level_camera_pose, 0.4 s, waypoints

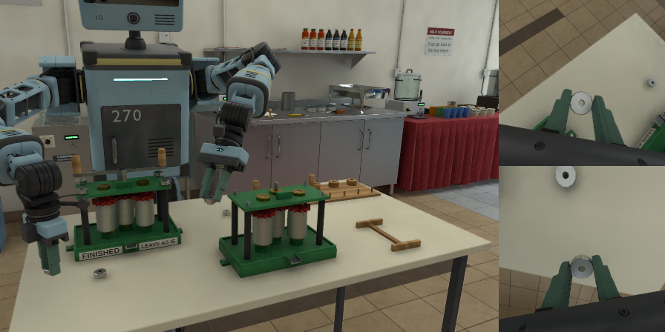R -441 464 804, 0 100 0, 77 0 -63, 28. L -86 318 886, -27 82 -51, -88 1 48, 29. Base. Camera 540, 0 27 96, 100 -1 0
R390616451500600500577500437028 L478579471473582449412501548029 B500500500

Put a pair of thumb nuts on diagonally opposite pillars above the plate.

R390616451500600500577500437000 L513570489468582453418500557000
